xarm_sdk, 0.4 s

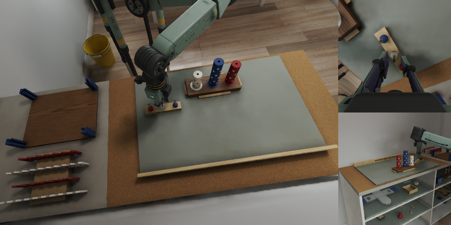R 636 -167 84, 0 0 -100, 56 -83 0, 32. Base. Camera 935 -267 682, -37 15 -92, 54 84 -8
arm.set_servo_cartesian([635.9, -167.1, 84.1, -180.0, 0.0, 34.0])
arm.set_gripper_position(227)
base.move(0.0, 0.0, 0.0)

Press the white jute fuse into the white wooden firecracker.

arm.set_servo_cartesian([635.9, -166.7, 51.1, -180.0, 0.0, 34.1])
